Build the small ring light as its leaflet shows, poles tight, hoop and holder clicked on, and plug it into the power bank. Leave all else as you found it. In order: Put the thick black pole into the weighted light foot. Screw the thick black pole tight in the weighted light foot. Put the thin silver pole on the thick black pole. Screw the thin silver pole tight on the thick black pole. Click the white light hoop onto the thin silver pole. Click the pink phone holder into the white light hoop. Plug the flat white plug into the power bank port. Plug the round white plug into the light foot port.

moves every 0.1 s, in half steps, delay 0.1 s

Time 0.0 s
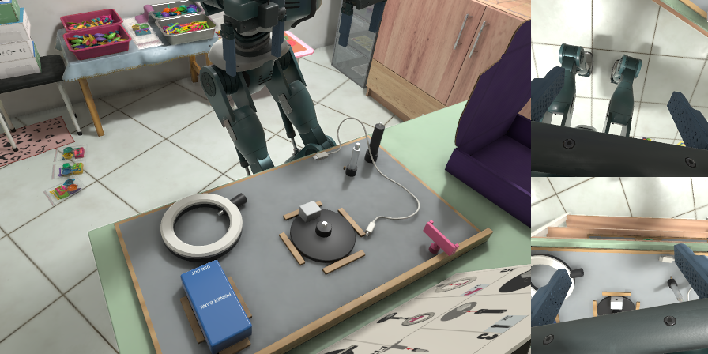C543 R498591430501600500572500569110e425544450 L559598478500600501429500430110e611553530

hold
B501499499
B502495497
B504490494
B507485491
B509481489
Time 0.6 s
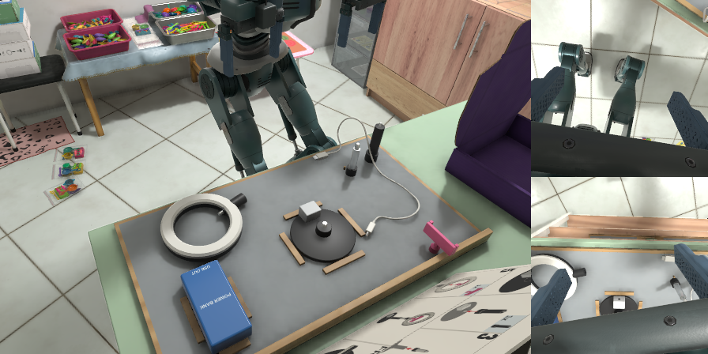C543 R497591429501600499572500569110e424544449 L558597476500600500428500430110e610553527

B511477486
B512473484
B514470482
B515467481
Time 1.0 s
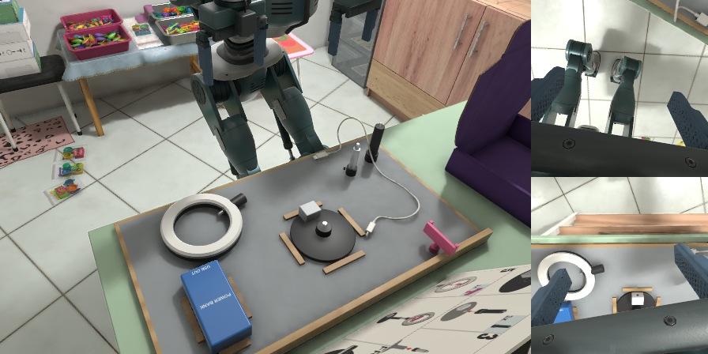C543 R487591419501600499575500566110e416544442 L550597463500600501425500434110e605553513

B516465479
B517463478
B517462477
B517463477
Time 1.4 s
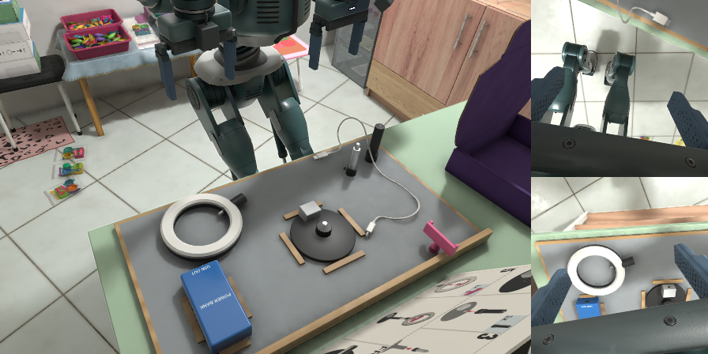C543 R475591406501600499579500562110e403544433 L540597448500600501422500438110e596553491

B516463478
B516464479
B515466480
B515469481
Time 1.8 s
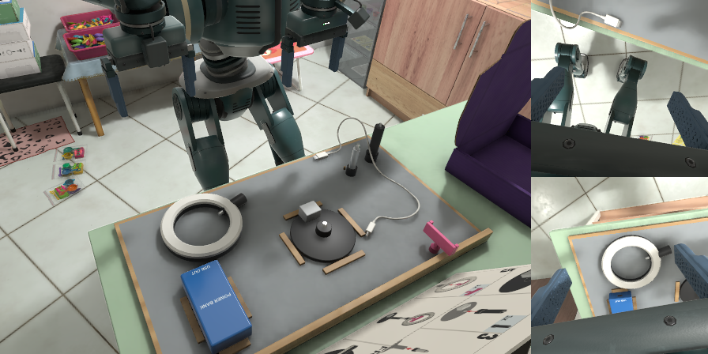C543 R458591392501600499583500556110e388544423 L526598429500600501418500443110e585553469

B514471482
B512475485
B509478487
B507483490
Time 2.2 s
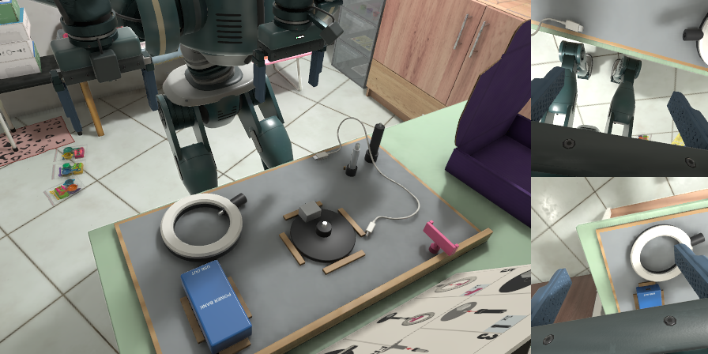C543 R442591380501600499586499551110e377544417 L513598413500600501414501448110e575553452

B506488492
B504492495
hold
hold
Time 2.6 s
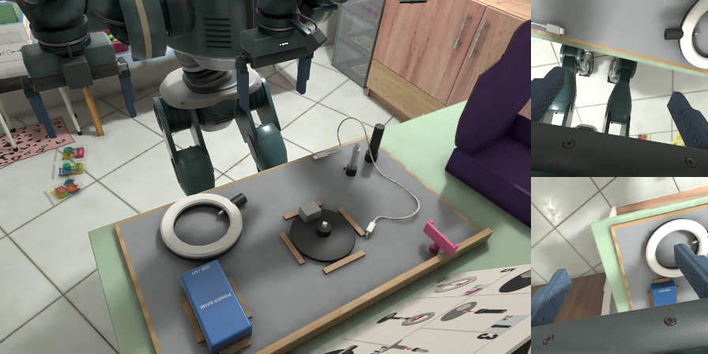C543 R436591376501600499587500549110e371544414 L507598407500600501413501451110e571553444

hold
hold
hold
hold
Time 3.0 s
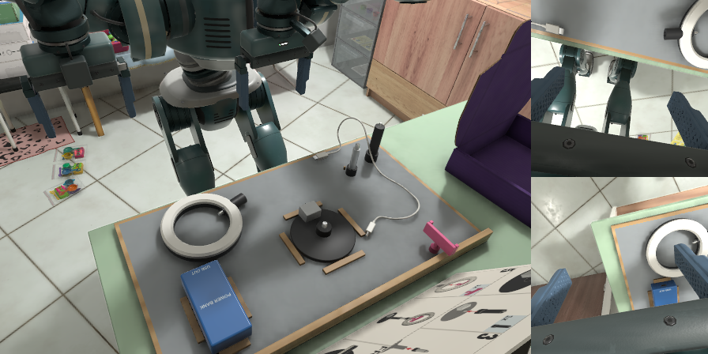C543 R436591376501600499587500549110e371544414 L507598407500600501413500451110e571553444

hold
L517504504500492500460
L535510510500484500460
L560518516500474500460
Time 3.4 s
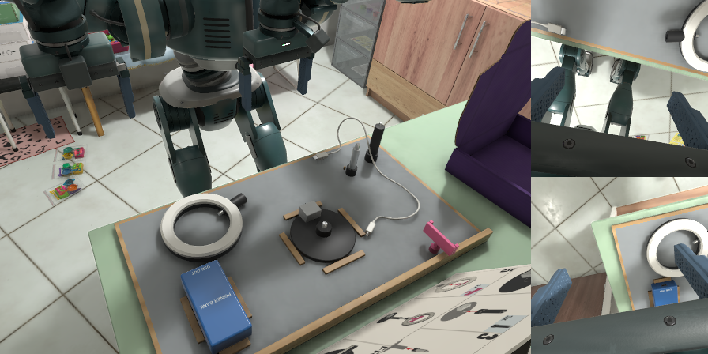C543 R436591376501600499587500549110e371544414 L509598408500600501415500447105e572553445

L579524520500464500460
L595528524500456500460
L603530527500452500466
L608532529500452500500
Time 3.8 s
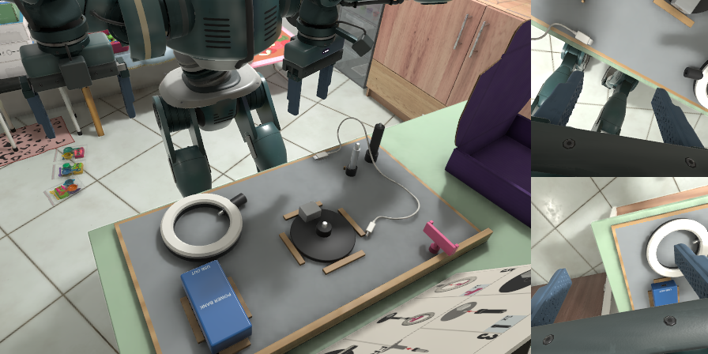C543 R436591376501600499587500549110e371544414 L527603412500600500433500426069e585556454

L608532529500452498500e561518580
L608532529500452498500e553516583
L603530525500452500500e547520583
L595528524500456500500
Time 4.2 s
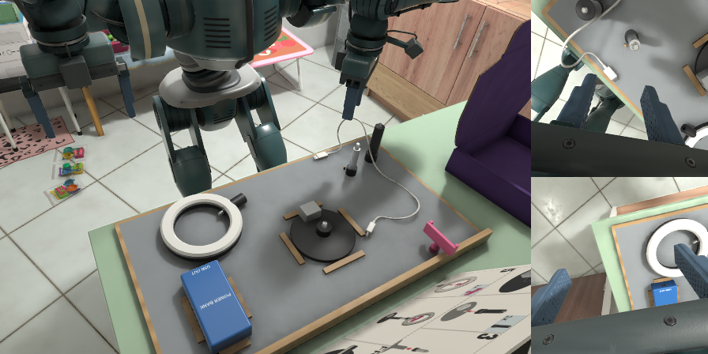C543 R436591376501600499587500549110e371544414 L547610418500600500460500408048e598561472

L581524522500464498500
L560518516500474498500
L539512510500482500500
L519506504
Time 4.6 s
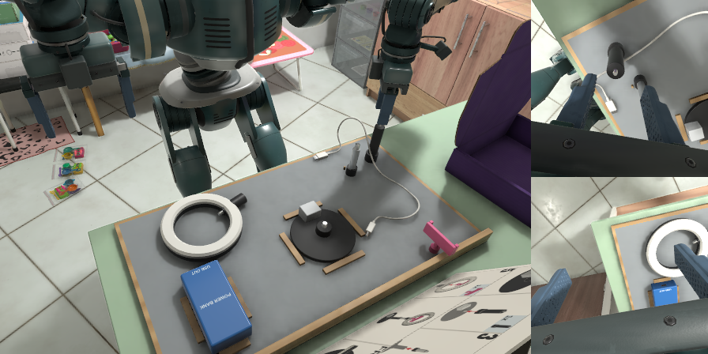C543 R436591376501600499587500549110e371544414 L566615423500600500488500401048e605565485

hold
hold
L498514500
L498532502502500500500
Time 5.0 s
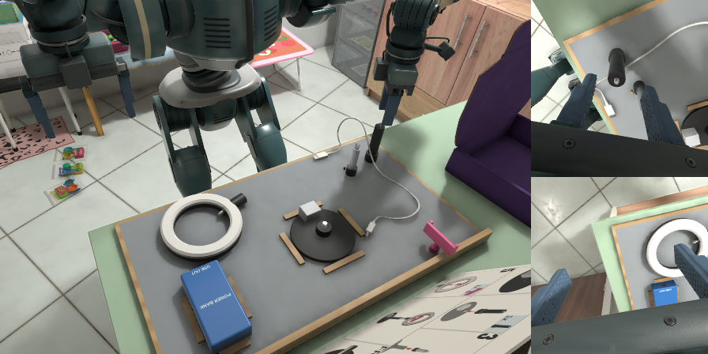C543 R436591376501600499587500549110e371544414 L567616423500600500490500400048e605566487

L498548502
L496556502
L496556502
L500546500
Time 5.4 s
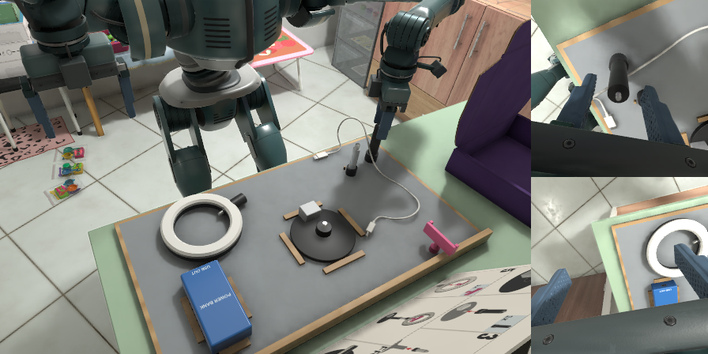C543 R436591376501600499587500549110e371544414 L566627424500600501490501400048e606570487

L500536500
L500528500e500506498
L500516500
hold
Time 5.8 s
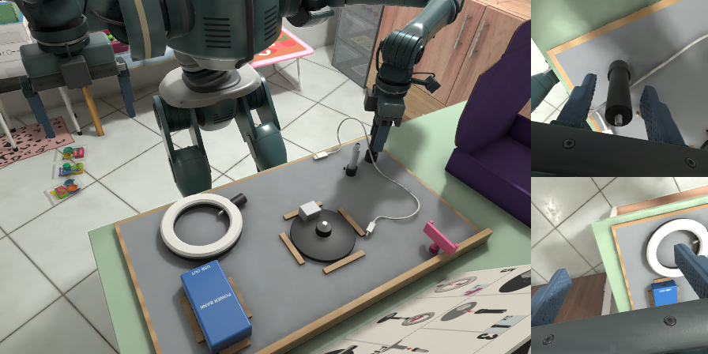C543 R436591376501600499587500549110e371544414 L566634424500600501490501400048e606573486

hold
L500500500
L500500500500500500467
hold
hold
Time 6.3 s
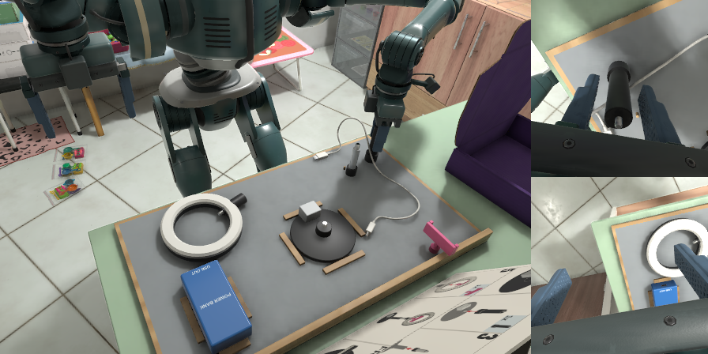C543 R436591376501600499587500549110e371544414 L566634424500600501490501400038e606573486

hold
hold
hold
hold
L500500500500500500494
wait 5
R500502498500502498500
R499504494501504494500
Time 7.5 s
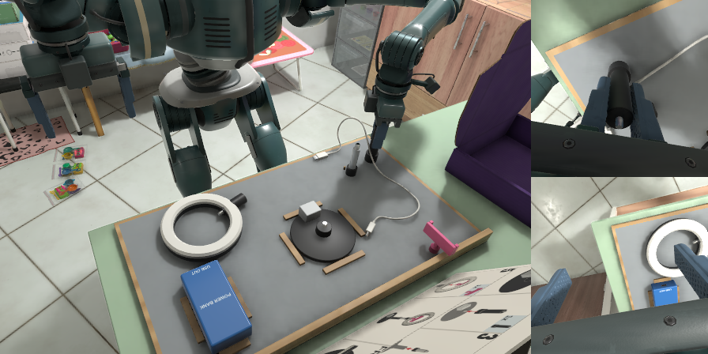C543 R436591376501600499587500549110e371544414 L566634424500600501490501400021e606573486

R499508490501508490500e490516505
R499512488501512486500e487522507
R501516486502514484500e483528506
R502520482504516479500e482538502
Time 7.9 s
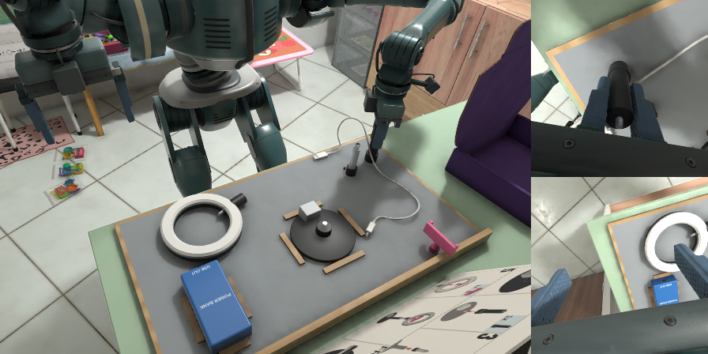C543 R435592374508600500590493544110e369548415 L566634424500600501490501400021e606573486

R506526479504518477500e480546502
R512528477503520474500e482552500
R519530474505518471500e483558496
R527534473507518471500e491558489
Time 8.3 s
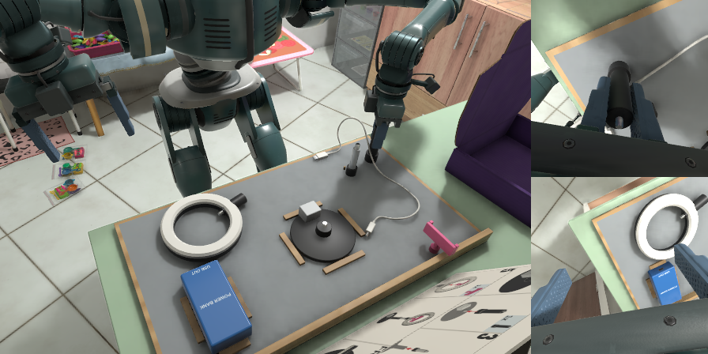C543 R437597370525597500592476531110e365557415 L566634424500600501490501400021e606573486

R535536474509516471500e496560484
R548536475509516471500e502564478
R560534476509514471500e511560469
R570534476511510473500e518558466
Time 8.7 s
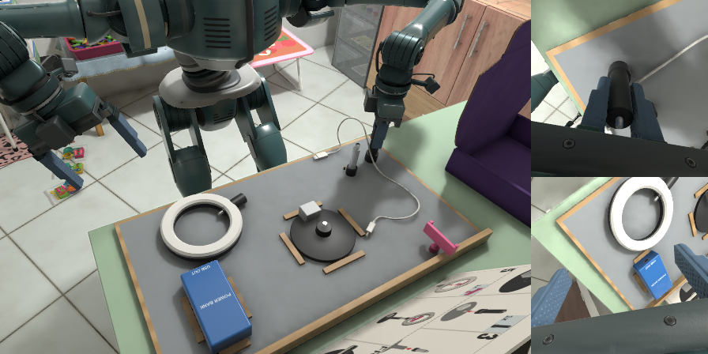C543 R443604365544590502588457519110e364571412 L566634424500600501490501400021e606573486

R578532480511506475500
R585528485510504477500e532550456
R591524490508504481500e536524456
R596516492506502483500e541514453
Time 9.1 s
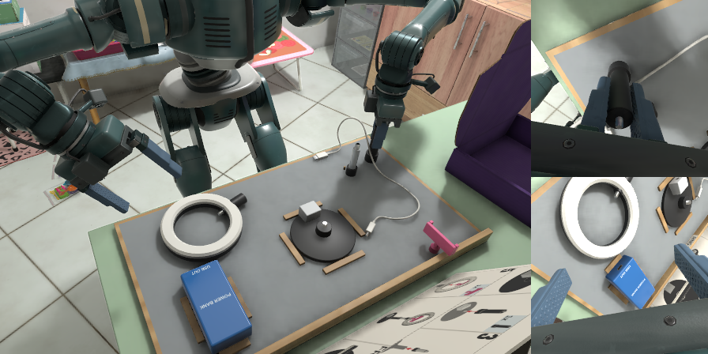C543 R461612360563578507577437508110e370584403 L566634424500600501490501400021e606573486

R596514498505498487500e545514453
R589514503503498492500e547506455
R585510505501498494500e546498459
R577508506500496496500e544494463
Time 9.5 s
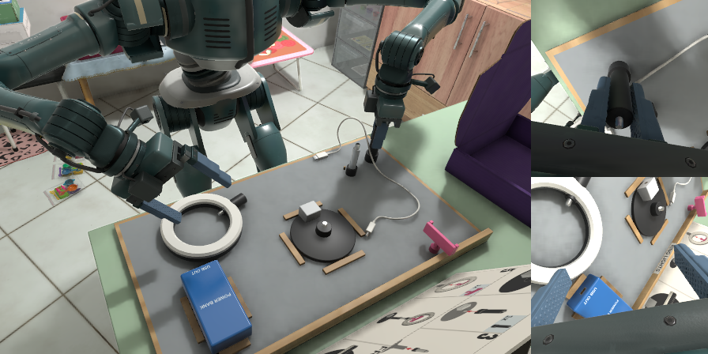C543 R482615359570571510571430505110e380587392 L566634424500600501490501400021e606573486

R567506507498496498500e547488465
R561506508498496498500e543484469
R551504507498498500500e536484476
R541504506496498500500e530480481
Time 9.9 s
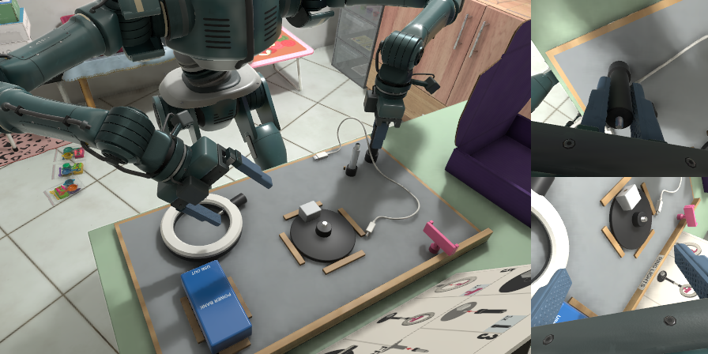C543 R497616361571570512569428508110e390584385 L566634424500600501490501400021e606573486

R531502505496498500500e525484485
R522502502e517488490
R516502500498500500500
R508502501
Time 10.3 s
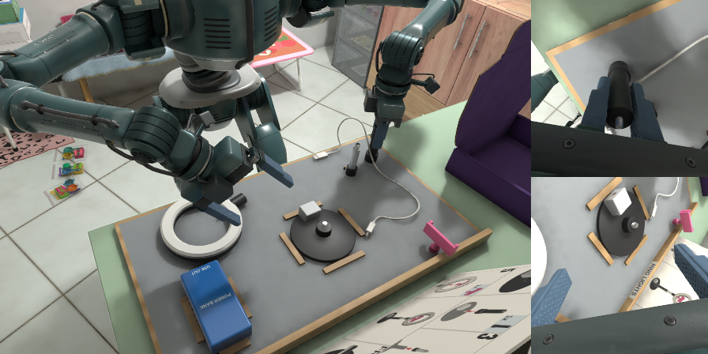C543 R504617362570570511569429510110e395581381 L566634424500600501490501400021e606573486

hold
hold
R500510518500498500460 L506480499500498500500
R506524536500500500460 L512460495500492500500
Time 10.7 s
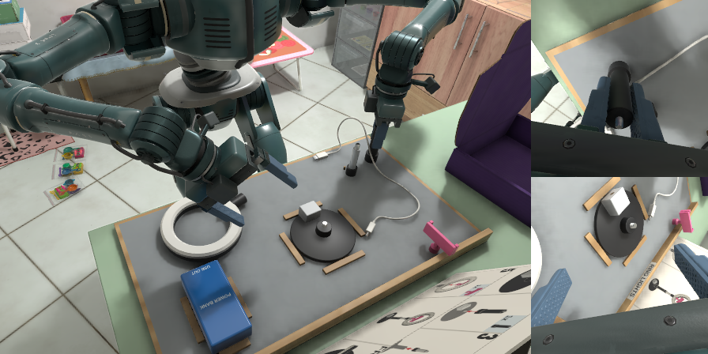C543 R506617362570570511570429511110e396581381 L566634424500600501490501400021e606573486

R523546546500500500460 L518448476500464500500
R541564542500500500460 L520446458500432500500
R558564512500500500460 L518458446500410500500e486472465
R566554479500500500460e570518474 L512468440500400498500
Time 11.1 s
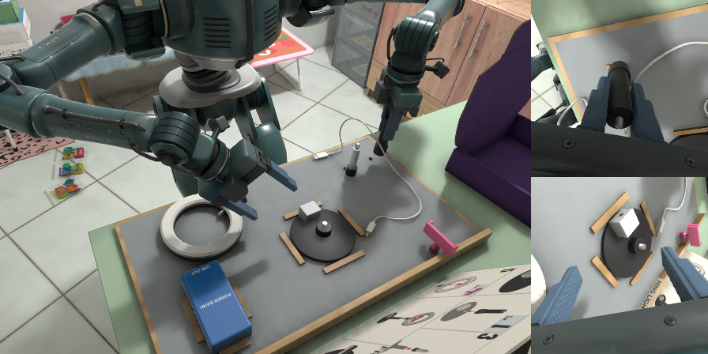C543 R510626370570570511570429511080e398584380 L570625419500600501517501401021e605570484

R555536468500500500460 L502478441500396498500
R537524474500500500460 L494482442498396500500
R517510486500500500460 L482486448498398500500
R506502495498500500460 L472490449498396498500
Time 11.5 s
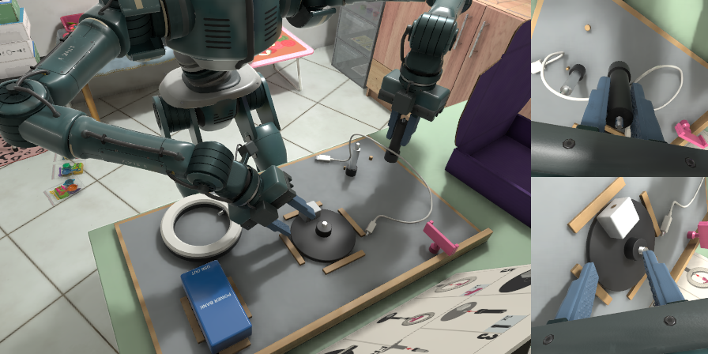C543 R522635365570570512570429511044e411587376 L571619406500600501581501441021e601565474

R500498500498502500465 L462496450500396498500
L455500453500396500500e467486453
L451502455498396500500e463484452
L451500455498396500500
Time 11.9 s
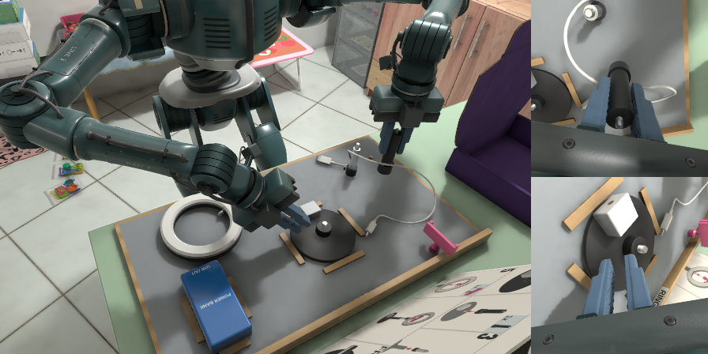C543 R523635365570571511570429511013e411587376 L564618397500600501600500504021e594563463

L451500455500396500500
L451502455500396500500
L449502455500396500500
L451502455498396500500
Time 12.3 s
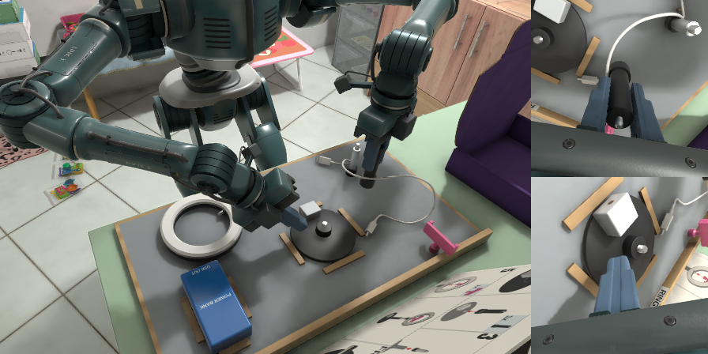C543 R523635365570571510570429511000e411587376 L552618385500600501561499579021e584561452

L451500455498396500500
L451500455500396500500
L451502455500396500500
L451502457500400500500
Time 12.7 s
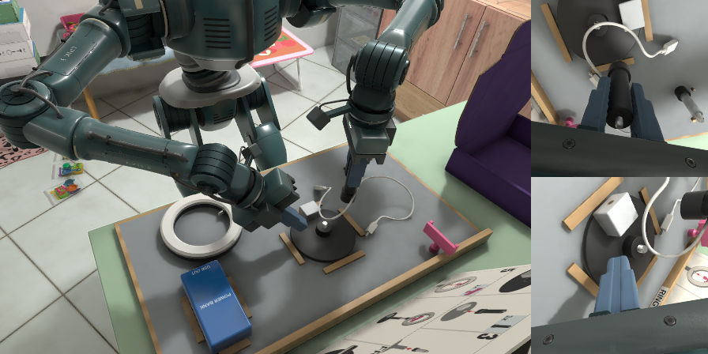C543 R523635365570571510570429511000e411587376 L543619377500600501497499600021e573560443

L460502462500414500500
L471502473500436500500
L484500486498464498500
hold
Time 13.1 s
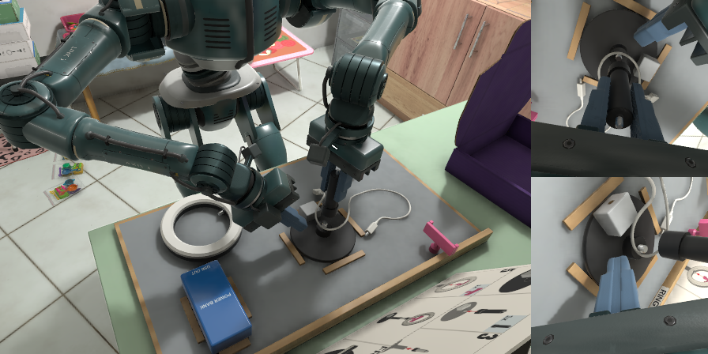C543 R523635365570571510570429511000e411587376 L533619367500600501431499572021e561561436

hold
hold
L500500500
hold
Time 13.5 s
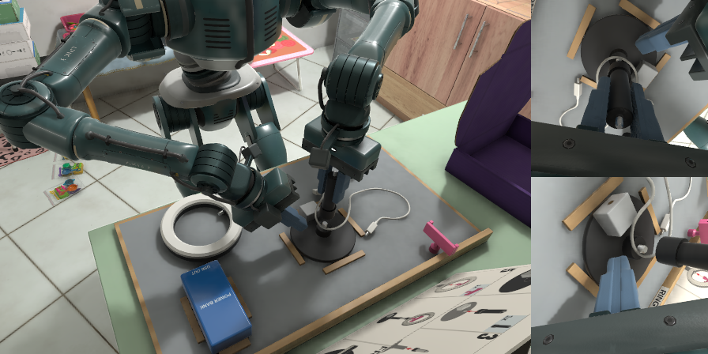C543 R523635365570571510570429511000e411587376 L532619367501600500427500568021e560561436

hold
hold
hold
hold
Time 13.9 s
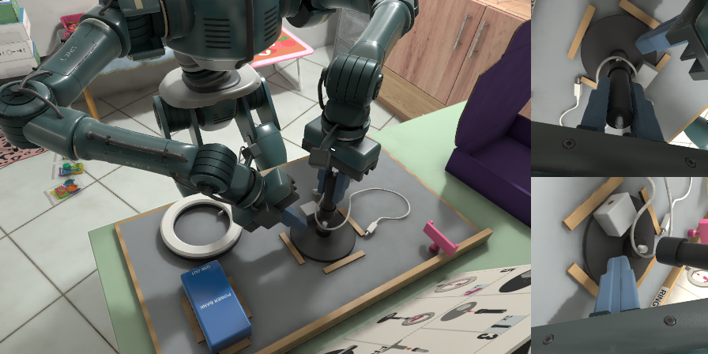C543 R523635365570571510570429511000e411587376 L532619367501600500427500569021e560561436

hold
R491488513497500508530 L516492498
R485476528490500521500 L534484494
R485468546484502536500 L555472492
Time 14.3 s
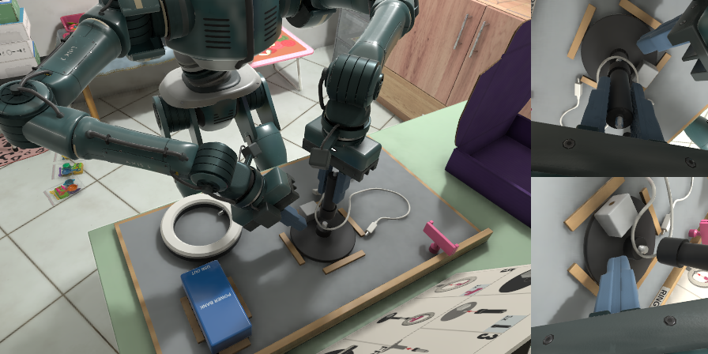C543 R522635366568572510571431511000e411586376 L533619367501600501427500569021e560561436

R492470559479504547500 L569464491
R513482565475504551500 L576462492
R533498563475504553500e638436495 L570466493
R547510561477504551500e662446511 L555474492
